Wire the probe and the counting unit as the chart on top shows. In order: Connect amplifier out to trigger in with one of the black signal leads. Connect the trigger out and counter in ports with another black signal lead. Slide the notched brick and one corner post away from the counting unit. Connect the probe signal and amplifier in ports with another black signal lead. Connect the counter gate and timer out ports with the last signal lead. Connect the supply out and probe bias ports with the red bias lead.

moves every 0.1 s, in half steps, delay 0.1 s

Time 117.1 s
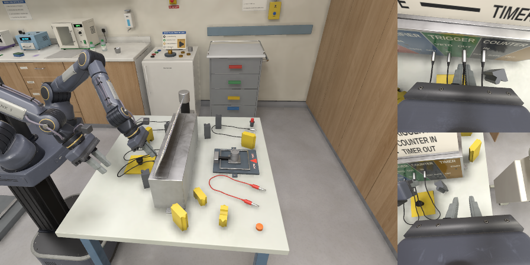C534 R408635401554584495490500400025e314539401 L439661451552585495490500401006e372572510

L535494501
L535494501
hold
L525492501
L515494503
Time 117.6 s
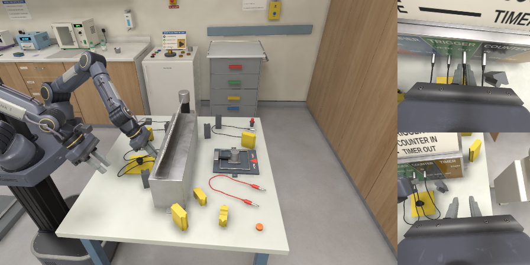C534 R408635401554584495490500400025e314539401 L440662451551586496490501400007e372573510

L507494503
L499496504
L495496505
L495496503
hold
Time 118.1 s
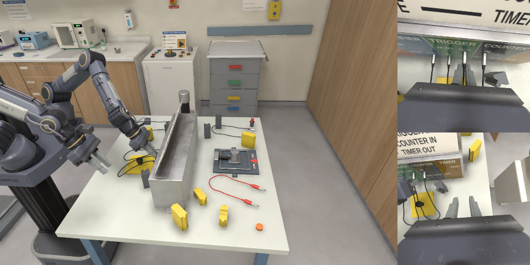C534 R409635401554584495490500400025e314539401 L441662451554584495490500401007e371571510

hold
hold
R496498503500500500531 L494498501500500500531
hold
hold
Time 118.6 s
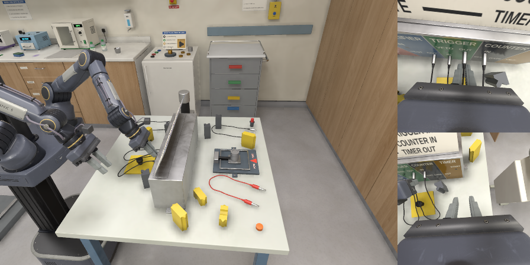C534 R409635401554584495490500400025e314539401 L440662451554584495490500400009e371571510

hold
L498498502
hold
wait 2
L496496503
L492490502
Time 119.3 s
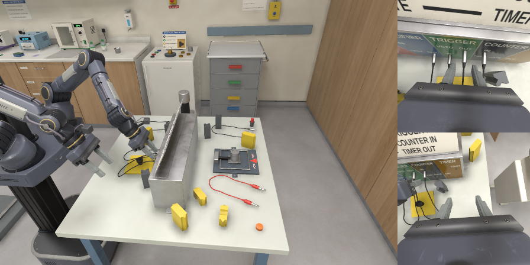C534 R409635401554584495490500400056e314539401 L440661451554584495490500400038e371571510

L486480503
L480470504
L477454505e488474519
L470442504
L468436511
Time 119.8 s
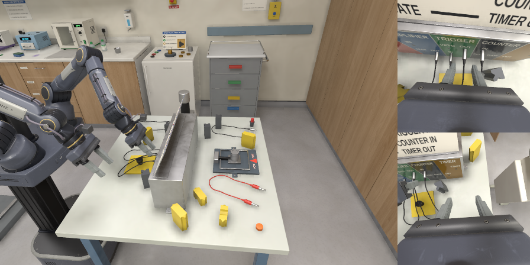C534 R409635401554584495490500400056e314539401 L436656452554584495490500401038e369566512

L463436520500504500500
R504504509500498500500 L462454545500508502500
R515514523500492500500 L465482575500512502500
R529528543498482502500 L468506592500514502500
R544542562499470504500 L467514599500516502500
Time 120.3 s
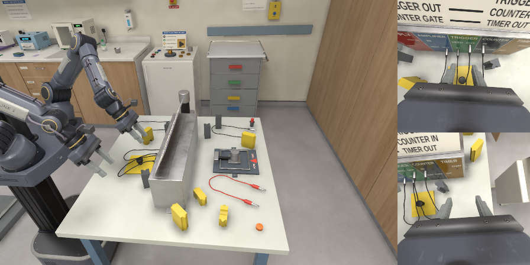C534 R410636403554584496492500400056e316539401 L428644460553584492485500401038e361555523

R552554575499464504500 L467516599501518504500
R555556578499464504500 L467516597501518504500e474486581
R547550570501468504500 L469516596501516504500
R535536552501476504500 L469516596501516504500
R521522532500484502500 L466518599500516502500
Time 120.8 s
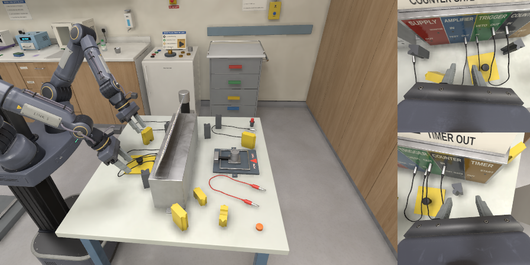C534 R424650422549587512523500403056e338550399 L419648487549586484469500405038e351549547

R507506515 L465516597500516502500
L469514586500514502500
L479510564500512502500
L487508535
hold
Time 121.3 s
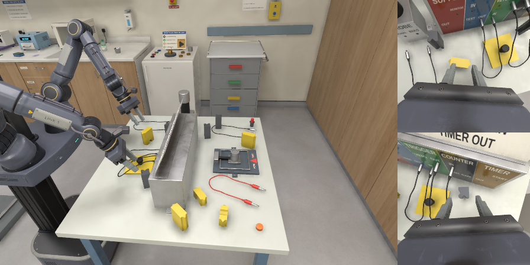C534 R426652425548587514528500404056e339552399 L413652507546586479458500409038e344547559

L496500503
L498498500
hold
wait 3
R498498498 L498500498
hold
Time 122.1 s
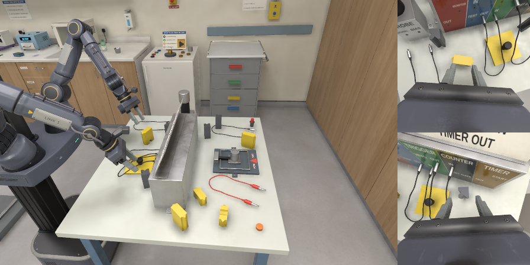C534 R426652424548587514527500404056e339552399 L412652509545586478457500410038e343548560

hold
hold
R502510502 L498498500500502500540
R507522503 L498498500500502500540
R511538504 L500498500500500500540
R517548505 L500500500500498500540
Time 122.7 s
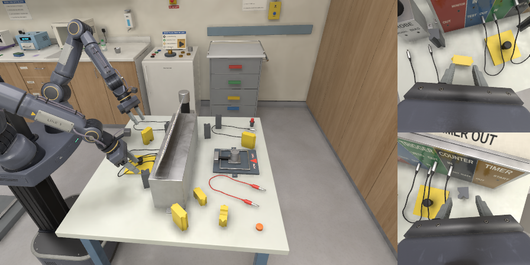C534 R427655424548587514527500404056e341553399 L412652509545587478456500410049e343548560

R520554506 L500504500500500500540
R520550508 L500512498500500500528
R520544508 L505528495
R517542505 L511546492
R515532503 L516556490e553526471
